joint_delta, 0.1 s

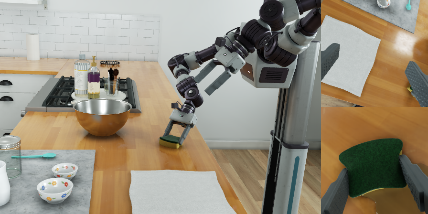R joints 62 24 -104 115 -19 -52 -91, 445 81 929, 47 53 -70, 75 -66 0, 70. L joints 23 134 -29 142 -25 -5 -36, 404 415 1249, 68 0 -73, 12 -99 12, 104. Torso joints 843. Camera 681 1612 1510, -11 -96 -27, -99 10 5

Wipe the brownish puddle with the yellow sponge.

R484551481566536469461499 L500500500500500500500500
